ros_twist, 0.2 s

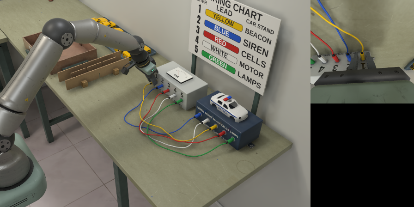R 723 92 51, 38 0 -93, 1 100 0, 24. Camera -21 -924 919, 47 63 -62, 80 -60 0

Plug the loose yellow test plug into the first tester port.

twist: {linear: {x: -0.059, y: 0.004, z: 0.136}, angular: {x: 0.00, y: 0.00, z: 0.00}}
gripper: {position: 0.024}
